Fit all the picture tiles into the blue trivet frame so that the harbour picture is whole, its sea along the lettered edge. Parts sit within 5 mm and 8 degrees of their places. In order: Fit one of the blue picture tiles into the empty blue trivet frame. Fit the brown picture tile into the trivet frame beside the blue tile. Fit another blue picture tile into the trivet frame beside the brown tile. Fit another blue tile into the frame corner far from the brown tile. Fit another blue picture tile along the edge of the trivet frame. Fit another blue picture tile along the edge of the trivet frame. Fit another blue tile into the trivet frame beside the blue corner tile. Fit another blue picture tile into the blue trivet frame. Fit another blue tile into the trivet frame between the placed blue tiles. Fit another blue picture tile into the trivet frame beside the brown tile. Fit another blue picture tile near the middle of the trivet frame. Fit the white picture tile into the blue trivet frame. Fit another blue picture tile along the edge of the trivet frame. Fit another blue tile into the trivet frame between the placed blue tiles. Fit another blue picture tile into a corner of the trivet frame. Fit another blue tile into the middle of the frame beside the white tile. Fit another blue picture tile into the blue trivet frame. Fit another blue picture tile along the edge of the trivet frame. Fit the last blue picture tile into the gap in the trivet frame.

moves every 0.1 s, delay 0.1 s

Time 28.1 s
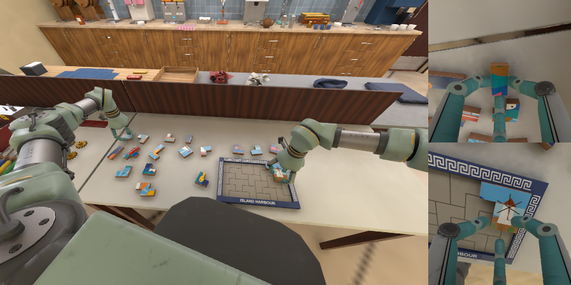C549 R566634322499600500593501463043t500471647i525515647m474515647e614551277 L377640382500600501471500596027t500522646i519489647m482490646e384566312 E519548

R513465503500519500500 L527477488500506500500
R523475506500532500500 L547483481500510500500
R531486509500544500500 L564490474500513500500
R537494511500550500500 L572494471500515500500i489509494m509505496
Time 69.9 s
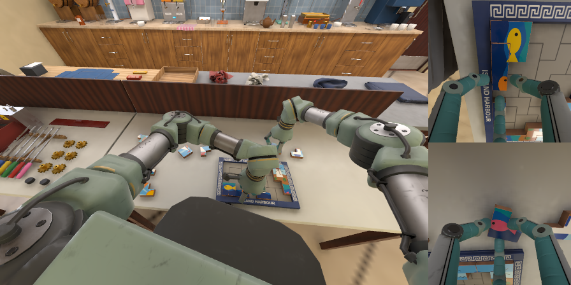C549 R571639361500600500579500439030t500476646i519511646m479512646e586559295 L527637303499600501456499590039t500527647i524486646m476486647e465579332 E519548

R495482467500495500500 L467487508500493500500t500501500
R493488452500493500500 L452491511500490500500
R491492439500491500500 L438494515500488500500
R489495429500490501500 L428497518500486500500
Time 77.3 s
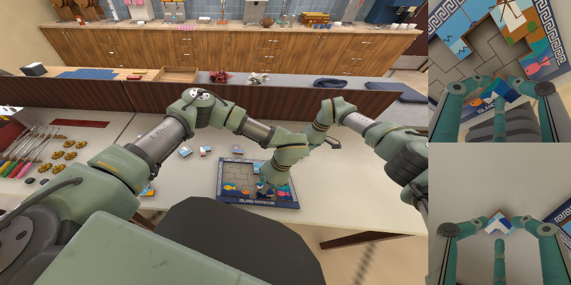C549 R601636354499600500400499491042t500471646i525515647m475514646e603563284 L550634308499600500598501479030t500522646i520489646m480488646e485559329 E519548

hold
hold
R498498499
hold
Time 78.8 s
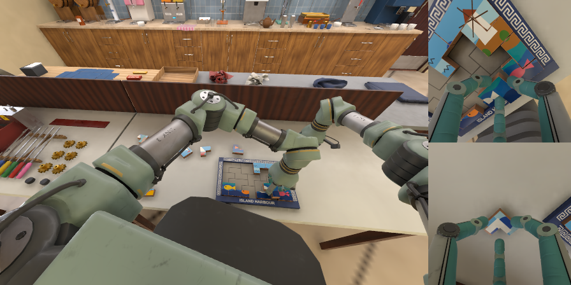C549 R601636355500600500400500492042t500471646i525515647m475514646e603563285 L554635308500600500594500466030t500522646i520489646m480488646e489559327 E519548

L501502501495503506500
L501503501495501506500
L500503500
L499503500498500502500
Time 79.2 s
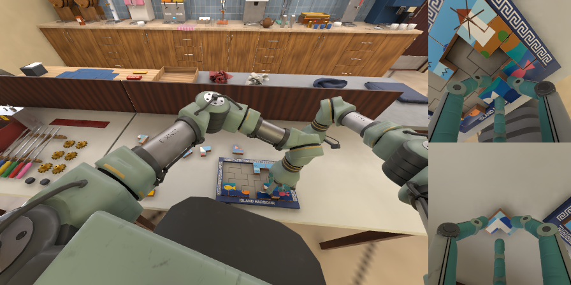C549 R601636355500600500400500492042t500471646i525515647m475514646e603563285 L555636308494600495593504464030t500522646i520489646m480488646e492559325 E519548

L499502499
hold
L500499499
L500498499
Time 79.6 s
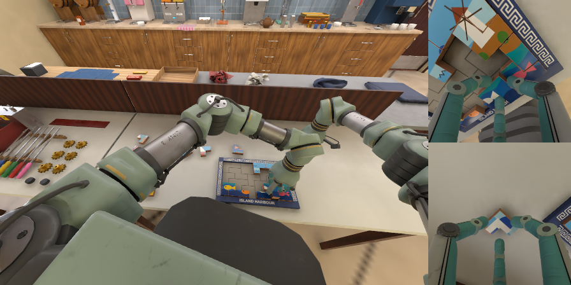C549 R601636355500600500400500492042t500471646i525515647m475514646e603563285 L555638308492599493593505464030t500522646i520489646m480488646e493560324 E519548

L500498499502500498500
L498499498503500496500
L497499498504500495500
L496500498504500495500
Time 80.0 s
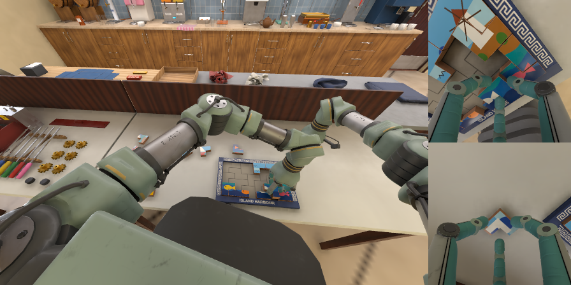C549 R601636355500600500400500492042t500471646i525515647m475514646e603563285 L556638308494600495593504464030t500522646i520489646m480488646e493560325 E519548

L497499498504500496500
L498499498503500497500
L499499498
hold
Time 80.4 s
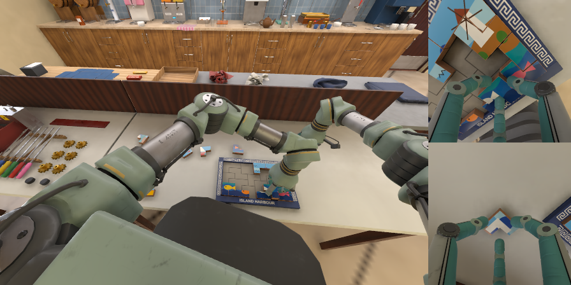C549 R601636355500600500400500492042t500471646i525515647m475514646e603563285 L555638307499600500593501464030t500522646i520489646m480488646e491560326 E519548

hold
Lt500494498i493504497m507504497
Lt500501500i499500500m501500500
Lt500502500i501499500m499499500
Lt500503500i502499500m498499500
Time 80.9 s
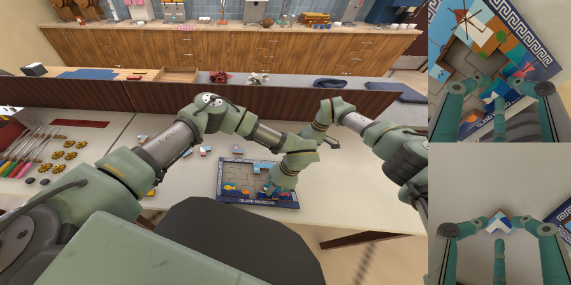C549 R601636355500600500400500492042t500471646i525515647m475514646e603563285 L555638307499600500593501464031t500523646i520488646m479488646e490560326 E519548

Lt500503500i503498500m497499500
Lt500505500i504498500m496498500
Lm498499500
Lm499499500
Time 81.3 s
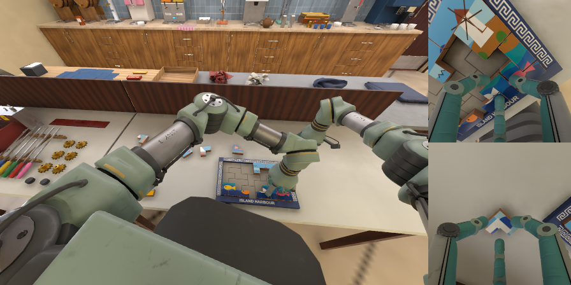C549 R601636355500600500400500492042t500471646i525515647m475514646e603563285 L555638307499600500593501464039t500527646i523486647m476486646e490560326 E519548

hold
hold
L499497499
L499494499
L498490500
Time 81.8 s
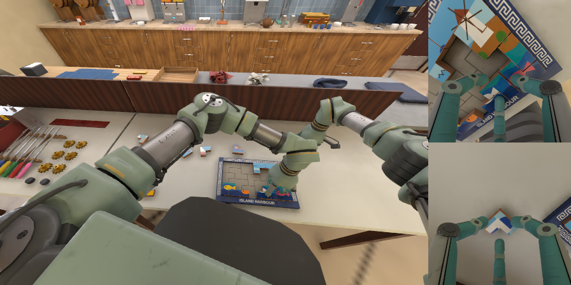C549 R601636355500600500400500492042t500471646i525515647m475514646e603563285 L555638307499600500593501464042t500529646i525485647m475485646e490560326 E519548

L495487501
L483487509500496499500
L463489521500491499500
L445492532500487500500e443499525
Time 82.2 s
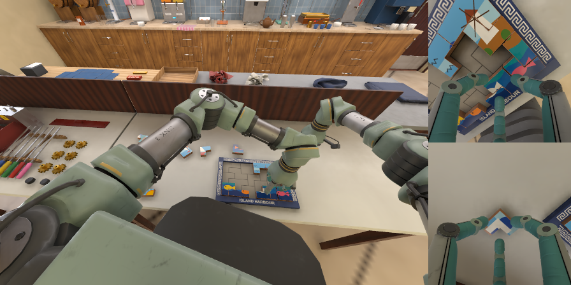C548 R601636355500600500400500492042t500471646i525515647m475514646e602563285 L552634309500600500594500466043t500529646i525485647m475485646e488558328 E519548

L434495538500485500500
L431498539500484500500
L430499540500484500500
L431499539500484501500
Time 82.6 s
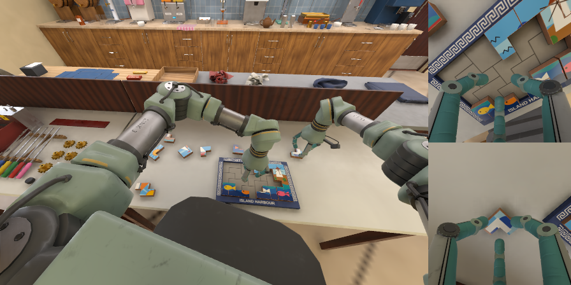C549 R601636355500600500400500492042t500471646i525515647m475514646e603563285 L529633323500600500599500484043t500529646i525485647m475485646e466557336 E519548

L431499539500483501500
L431499539500483500500
L431499540500484500500
L431499540500484500500
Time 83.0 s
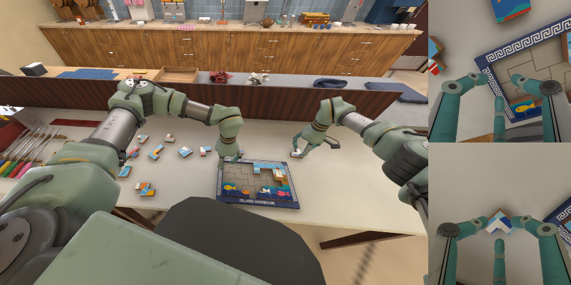C549 R601636355500600500400500492042t500471646i525515647m475514646e603563285 L504633337500600500600500505043t500529646i525485647m475485646e439556338 E519548

L431499540500484501500
L432499540500483501500
L432498540500484500500
L432498540501484500500
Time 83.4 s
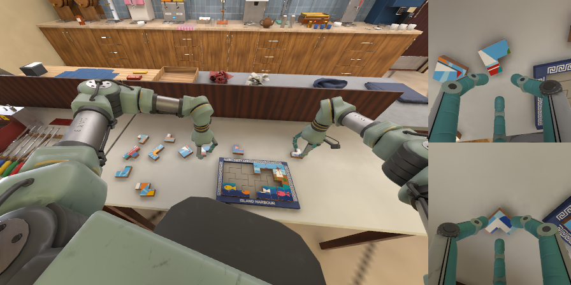C549 R601636355500600500400500492042t500471646i525515647m475514646e603563285 L480633352500600499597500526043t500529646i525485647m475485646e417555334 E519548

L432498539501484500500
L432499539501484501500
L432500539500484501500
L435502538500484501500
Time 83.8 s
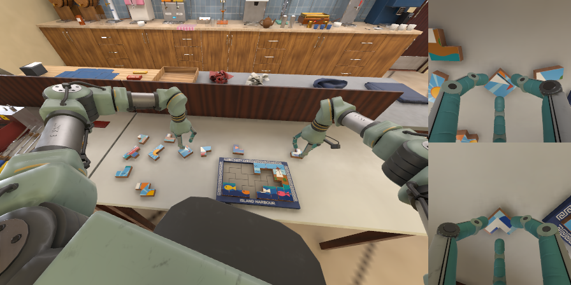C549 R601636355500600500400500492042t500471646i525515647m475514646e603563285 L455633367500600500590500545043t500529646i525485647m475485646e401554327 E519548

L439504535500485500500
L451505528501488500500
L467505518501492500500
L484504509m499500500
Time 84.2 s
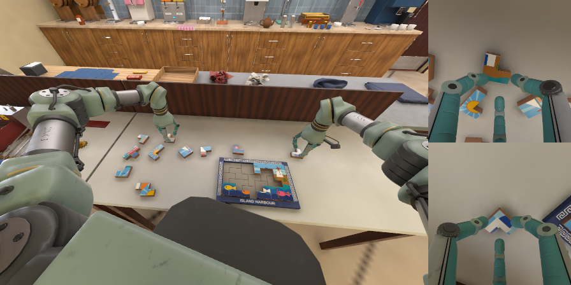C549 R602636355500600500400500492042t500471646i525515647m475514646e604563285 L434635379501600500580500559043t500529646i525485647m475485646e395555323 E519548

hold
L499499500
hold
hold
hold
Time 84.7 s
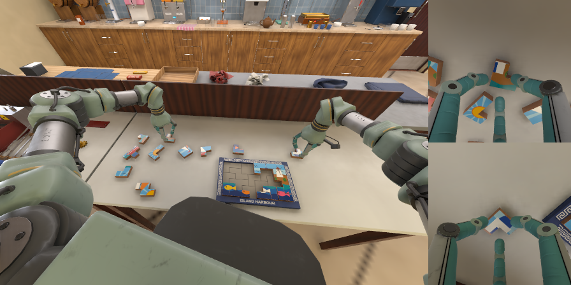C549 R601636355500600500400500492042t500471646i525515647m475514646e603563285 L431636381500600500579500561043t500529646i525485647m474485647e395556323 E519548

hold
L501498498
L503498498
L503498498
L503498498
L502498498500499500500
